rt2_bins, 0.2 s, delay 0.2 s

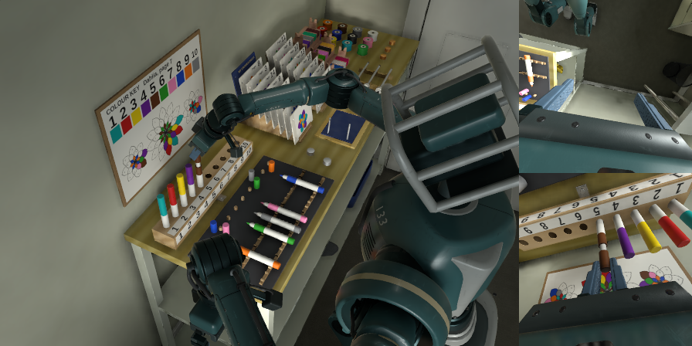R 649 -99 168, 51 1 -86, 0 100 1, 17. L 295 342 259, 0 0 -100, 0 100 0, 110. Base. Camera 61 661 1022, 33 -63 -70, -88 -47 0

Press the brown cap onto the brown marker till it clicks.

0 128 128 121 128 128 128 255 128 128 128 128 128 128 0 128 128 128
